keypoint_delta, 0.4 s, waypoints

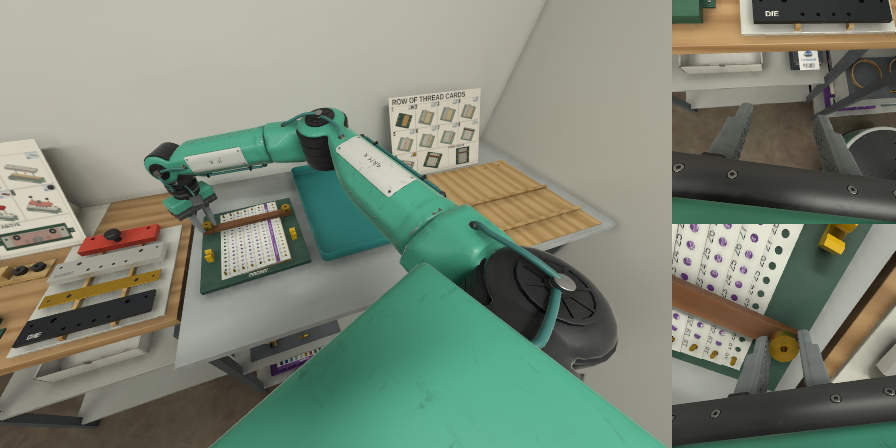R -384 487 458, 0 100 -1, -56 -1 -83, 27. L -595 413 -34, -5 79 61, 100 0 8, 60. Base. Head -39 46. Camera 1345, 0 72 69, 100 0 0

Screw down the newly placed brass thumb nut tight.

R499500500510500467493500534 L500500500 B500500500
